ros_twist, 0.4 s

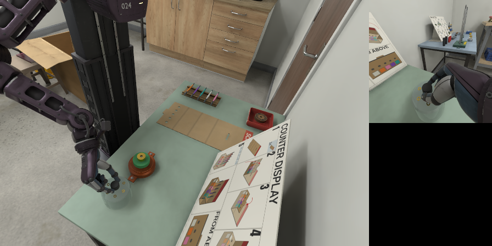R 427 -372 72, 64 30 -71, 42 -91 0, 11, tips 13 22 105, 13 54 106, 5 37 62, -8 34 55, -18 33 50. Base. Camera 709 -489 598, -39 60 -70, 78 62 10

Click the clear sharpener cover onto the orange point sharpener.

twist: {linear: {x: -0.001, y: 0.000, z: 0.023}, angular: {x: 0.00, y: 0.00, z: 0.00}}
gripper: {position: 0.000}
thumb: {thumb_x: 0.000, thumb_y: 0.019, thumb_z: -0.008}
index: {index_x: 0.002, index_y: -0.017, index_z: -0.006}
middle: {middle_x: 0.000, middle_y: 0.000, middle_z: -0.007}
ring: {ring_x: 0.000, ring_y: 0.000, ring_z: -0.006}
little: {little_x: 0.002, little_y: 0.003, little_z: -0.005}
cmd_vel: {linear: {x: 0.000, y: 0.000}, angular: {z: 0.000}}
